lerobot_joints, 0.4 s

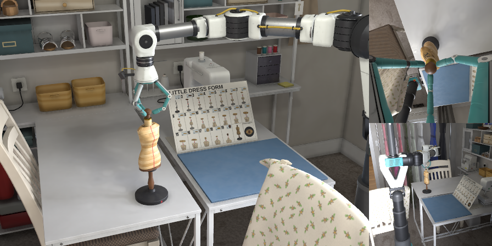R joints 90 50 -94 48 -87 87 -49, 650 -466 1087, 0 0 -100, -69 -73 0, 31, tips 0 -21 167, 19 11 168, -19 11 168. Torso joints 514. Base. Camera 1000 980 1698, -30 -87 -39, -95 33 -1
{"j1.pos": 90.0, "j2.pos": 50.4, "j3.pos": -94.4, "j4.pos": 48.0, "j5.pos": -87.3, "j6.pos": 86.7, "j7.pos": -49.2, "grip.pos": 17, "thumb_x.pos": 0.0, "thumb_y.pos": -21.3, "thumb_z.pos": 167.1, "index_x.pos": 18.7, "index_y.pos": 11.2, "index_z.pos": 168.0, "middle_x.pos": -19.1, "middle_y.pos": 10.7, "middle_z.pos": 167.8, "t1.pos": 514.4, "forward.pos": 0.0, "left.pos": 0.0, "turn_left.pos": 0.0}

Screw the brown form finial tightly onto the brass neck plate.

{"j1.pos": 90.5, "j2.pos": 50.3, "j3.pos": -95.7, "j4.pos": 47.8, "j5.pos": -86.4, "j6.pos": 86.2, "j7.pos": -58.4, "grip.pos": 18, "thumb_x.pos": 0.0, "thumb_y.pos": -21.2, "thumb_z.pos": 167.3, "index_x.pos": 18.3, "index_y.pos": 10.4, "index_z.pos": 167.9, "middle_x.pos": -19.0, "middle_y.pos": 10.6, "middle_z.pos": 167.7, "t1.pos": 515.2, "forward.pos": 0.1, "left.pos": -0.1, "turn_left.pos": 0.0}
